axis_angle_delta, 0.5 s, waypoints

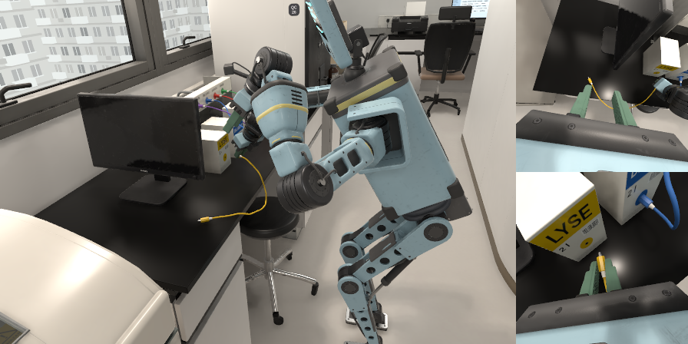R 540 23 924, 52 -34 -79, -57 -82 -2, 13. L 441 357 1166, 60 -11 -79, -17 -98 1, 38. Base. Camera 123 1259 1504, 24 -86 -45, -97 -24 -6

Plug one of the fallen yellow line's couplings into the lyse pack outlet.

right position: -0.3 2.1 -0.1; rotation: -0.18 0.07 0.98 0.9; gripper: 0.0
left position: 0.0 0.0 0.0
base: 0.2 -1.4 -0.7
